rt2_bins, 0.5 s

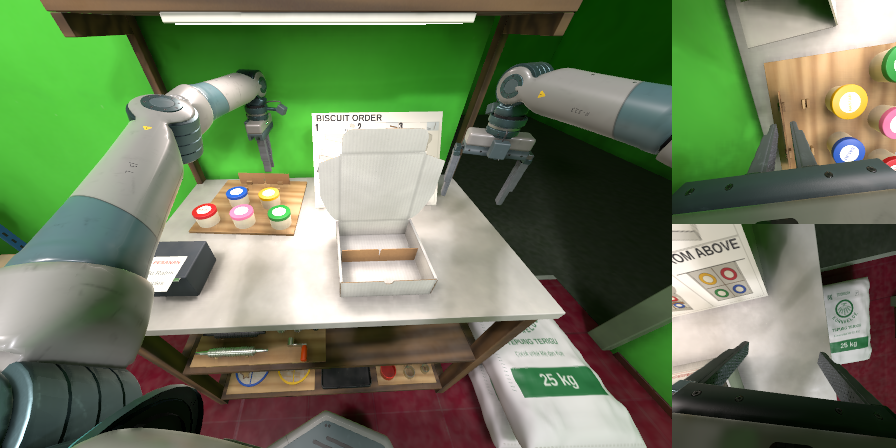R 737 -164 947, 0 0 -100, 0 -100 0, 128. L 777 496 907, 0 0 -100, -96 -28 0, 24. Base. Camera 137 27 1294, 71 23 -67, 31 -95 0

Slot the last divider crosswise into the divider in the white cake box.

0 128 128 128 128 128 128 0 129 128 105 128 128 126 208 128 128 128
